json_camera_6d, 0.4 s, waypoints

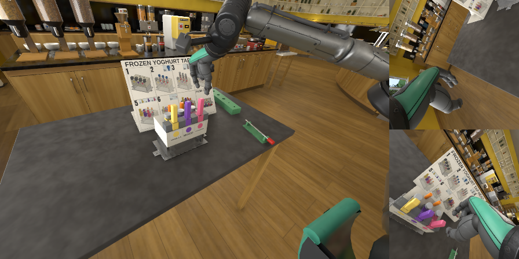R 23 -134 474, 11 67 74, -54 -58 61, 20, tips 15 22 124, 15 72 126, 6 43 74, -10 40 66, -22 39 60. L -484 116 150, -33 76 57, 11 63 -77, 38, tips 15 -20 124, 24 -73 125, 6 -73 126, -10 -40 66, -21 -39 59. Base. Head -26 30. Camera 432, 7 -79 -61
{"right": {"position": [0.023, -0.134, 0.474], "rotation": [-0.832, 0.470, -0.296, -0.544, -0.579, 0.608], "gripper": 0.020, "thumb": [0.015, 0.022, 0.124], "index": [0.015, 0.072, 0.126], "middle": [0.006, 0.043, 0.074], "ring": [-0.010, 0.040, 0.066], "little": [-0.022, 0.039, 0.060]}, "left": {"position": [-0.484, 0.116, 0.150], "rotation": [0.939, 0.187, 0.289, 0.112, 0.628, -0.770], "gripper": 0.038, "thumb": [0.015, -0.020, 0.124], "index": [0.024, -0.073, 0.125], "middle": [0.006, -0.073, 0.126], "ring": [-0.010, -0.040, 0.066], "little": [-0.021, -0.039, 0.059]}, "base": [0.000, 0.000, 0.000], "head": [-0.446, 0.517]}

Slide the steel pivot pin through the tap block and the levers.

{"right": {"position": [0.024, -0.135, 0.472], "rotation": [-0.832, 0.470, -0.296, -0.543, -0.578, 0.609], "gripper": 0.024, "thumb": [0.015, 0.018, 0.125], "index": [0.016, 0.077, 0.127], "middle": [0.006, 0.044, 0.080], "ring": [-0.010, 0.041, 0.066], "little": [-0.022, 0.039, 0.060]}, "left": {"position": [-0.484, 0.116, 0.150], "rotation": [0.939, 0.187, 0.289, 0.112, 0.628, -0.770], "gripper": 0.038, "thumb": [0.015, -0.019, 0.124], "index": [0.024, -0.073, 0.125], "middle": [0.006, -0.073, 0.126], "ring": [-0.010, -0.041, 0.065], "little": [-0.021, -0.039, 0.059]}, "base": [0.000, 0.000, 0.000], "head": [-0.447, 0.518]}
